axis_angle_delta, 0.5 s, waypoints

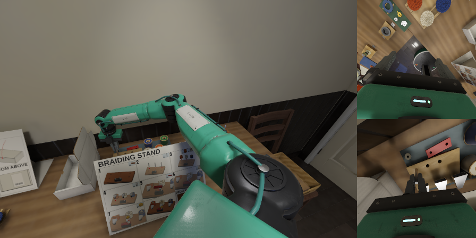R 736 -303 80, 0 0 -100, -74 -68 0, 9. L 624 337 376, 0 0 -100, 0 -100 0, 110. Base. Head -53 35. Camera 110 -70 683, 49 -66 -58, -80 -60 0

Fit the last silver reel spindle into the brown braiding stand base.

right position: 0.0 0.0 3.3; rotation: 0.64 0.76 -0.10 0.1; gripper: 0.0
left position: 0.0 0.0 0.0
base: 0.0 0.0 0.0
head: 0.1 0.0
